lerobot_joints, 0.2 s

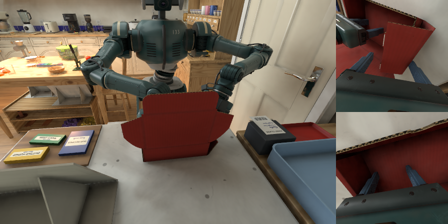R joints 77 16 -85 73 -103 87 -123, 526 -55 15, 1 0 -100, 0 100 0, 75. L joints 81 44 -86 97 -94 53 -121, 543 102 91, 32 -48 -81, -3 86 -52, 98. Torso joints 382. Base. Camera 981 -83 448, -83 10 -54, 12 99 1
{"right_j1.pos": 76.7, "right_j2.pos": 15.9, "right_j3.pos": -85.0, "right_j4.pos": 72.7, "right_j5.pos": -102.8, "right_j6.pos": 87.3, "right_j7.pos": -123.5, "right_grip.pos": 68, "left_j1.pos": 81.1, "left_j2.pos": 44.0, "left_j3.pos": -86.5, "left_j4.pos": 97.4, "left_j5.pos": -94.4, "left_j6.pos": 52.8, "left_j7.pos": -120.7, "left_grip.pos": 89, "t1.pos": 381.6, "forward.pos": 0.0, "left.pos": 0.0, "turn_left.pos": 0.0}

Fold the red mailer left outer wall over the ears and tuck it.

{"right_j1.pos": 75.1, "right_j2.pos": 15.5, "right_j3.pos": -85.8, "right_j4.pos": 71.2, "right_j5.pos": -103.5, "right_j6.pos": 85.5, "right_j7.pos": -124.2, "right_grip.pos": 68, "left_j1.pos": 78.5, "left_j2.pos": 45.7, "left_j3.pos": -86.1, "left_j4.pos": 101.6, "left_j5.pos": -103.5, "left_j6.pos": 44.4, "left_j7.pos": -111.7, "left_grip.pos": 84, "t1.pos": 380.3, "forward.pos": 0.0, "left.pos": 0.0, "turn_left.pos": 0.0}
